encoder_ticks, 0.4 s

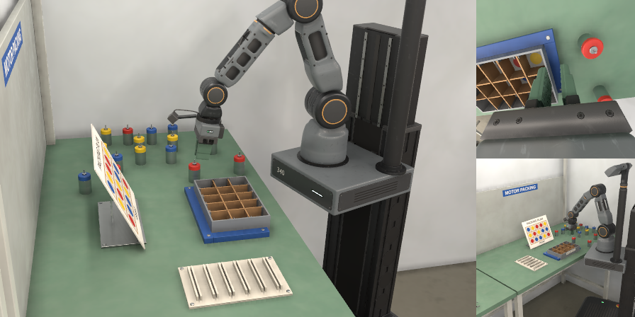R joints 21 13 129 0 29 0, 409 -132 120, 15 -6 -99, -35 -94 0, 18. Torso joints 487. Base. Camera 1177 1202 770, -51 -76 -40, -84 54 3
2283,2196,3512,2047,2377,2047,18,487,0,0,2048

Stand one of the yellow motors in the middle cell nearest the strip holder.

2427,2268,3421,2144,2302,1840,18,487,0,0,2048
